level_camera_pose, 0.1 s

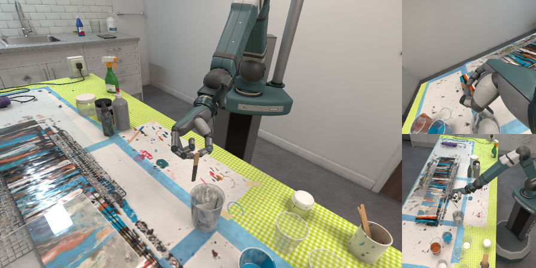R 6 309 380, 27 52 -81, -96 14 -23, 2, tips 18 31 106, 19 53 108, 7 44 67. Camera 561, 3 53 85, 100 -6 0
R502577345527552419404514477002t500500500i500500500m500500500

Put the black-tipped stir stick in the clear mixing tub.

R510578343531544415405521476001t501501499i501496498m500501500
